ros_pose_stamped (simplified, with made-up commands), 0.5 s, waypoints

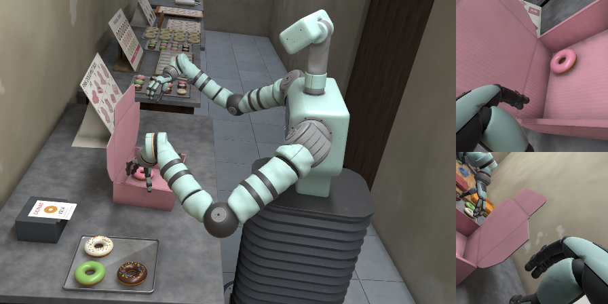R 597 -292 1016, 23 44 -87, 40 77 50, 35, tips 13 16 104, 18 63 105, 4 63 105. L 535 144 911, 3 1 -100, -70 72 -1, 81, tips 12 18 100, 17 -96 101, 3 -97 101. Base. Camera 255 1302 1676, 1 -88 -47, -99 -8 13
right_pose: {position: {x: 0.5969, y: -0.2919, z: 1.0157}, orientation: {x: 0.232, y: 0.938, z: 0.252, w: 0.063}}
right_gripper: {position: 0.0346}
right_thumb: {thumb_x: 0.0126, thumb_y: 0.0157, thumb_z: 0.1044}
right_index: {index_x: 0.0178, index_y: 0.0630, index_z: 0.1051}
right_middle: {middle_x: 0.0035, middle_y: 0.0627, middle_z: 0.1049}
left_pose: {position: {x: 0.5353, y: 0.1441, z: 0.9106}, orientation: {x: -0.377, y: 0.926, z: 0.002, w: 0.014}}
left_gripper: {position: 0.0806}
left_thumb: {thumb_x: 0.0125, thumb_y: 0.0182, thumb_z: 0.0996}
left_index: {index_x: 0.0174, index_y: -0.0956, index_z: 0.1014}
left_middle: {middle_x: 0.0028, middle_y: -0.0968, middle_z: 0.1014}
base: {forward: 0.0000, left: 0.0000, turn_left: 0.000}

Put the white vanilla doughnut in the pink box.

right_pose: {position: {x: 0.5969, y: -0.2915, z: 1.0158}, orientation: {x: 0.232, y: 0.938, z: 0.251, w: 0.063}}
right_gripper: {position: 0.0339}
right_thumb: {thumb_x: 0.0127, thumb_y: 0.0154, thumb_z: 0.1044}
right_index: {index_x: 0.0177, index_y: 0.0627, index_z: 0.1054}
right_middle: {middle_x: 0.0036, middle_y: 0.0628, middle_z: 0.1049}
left_pose: {position: {x: 0.5844, y: 0.3387, z: 0.8832}, orientation: {x: -0.440, y: 0.898, z: -0.003, w: 0.000}}
left_index: {index_x: 0.0177, index_y: -0.0990, index_z: 0.0991}
left_middle: {middle_x: 0.0029, middle_y: -0.0968, middle_z: 0.1014}
base: {forward: 0.0000, left: 0.0001, turn_left: 0.000}
